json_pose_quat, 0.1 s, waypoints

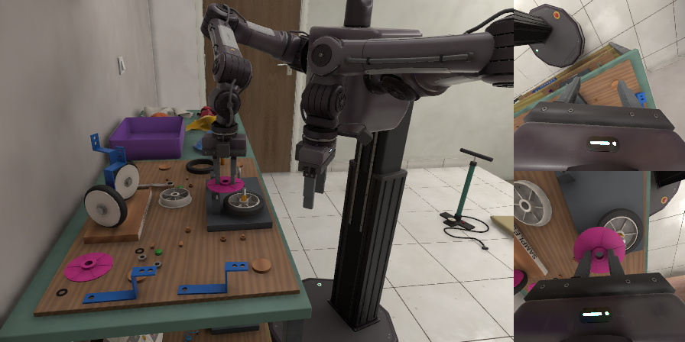R 446 13 135, 0 1 -100, -89 45 0, 30. L 336 262 184, 0 0 -100, 78 62 0, 70. Base. Camera 745 812 531, -40 -82 -40, -90 43 2
{"right": {"position": [0.446, 0.013, 0.135], "rotation": [0.002, -0.525, 0.851, 0.002], "gripper": 0.030}, "left": {"position": [0.336, 0.262, 0.184], "rotation": [0.001, -0.434, -0.901, 0.001], "gripper": 0.070}, "base": [0.000, 0.000, 0.000]}

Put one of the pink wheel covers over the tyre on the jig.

{"right": {"position": [0.405, 0.022, 0.134], "rotation": [0.002, -0.525, 0.851, 0.003], "gripper": 0.000}, "left": {"position": [0.335, 0.263, 0.184], "rotation": [-0.001, -0.433, -0.901, -0.003]}}
